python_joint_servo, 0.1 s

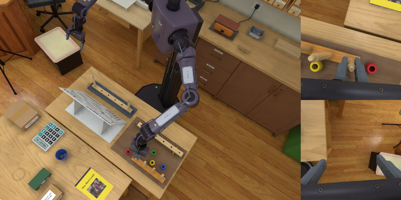R joints 97 45 -108 81 -62 -7 -92, 633 -282 1112, 34 -3 -94, 57 -79 24, 110. L joints 46 72 -68 66 -49 -14 -59, 490 612 969, 25 24 -94, 68 -73 0, 15. Torso joints 922. Base. Camera 641 887 2326, -25 -40 -88, -92 38 9
right.servo_j([1.684, 0.779, -1.889, 1.410, -1.086, -0.118, -1.601])
right.gripper.move(0.110)
left.servo_j([0.807, 1.260, -1.188, 1.153, -0.854, -0.249, -1.033])
left.gripper.move(0.015)
torso.move(0.922)
base.move(0.000, 0.000, 0.000)

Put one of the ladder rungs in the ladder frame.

right.servo_j([1.685, 0.780, -1.889, 1.410, -1.086, -0.118, -1.601])
left.servo_j([0.814, 1.272, -1.183, 1.167, -0.869, -0.251, -1.029])
left.gripper.move(0.000)
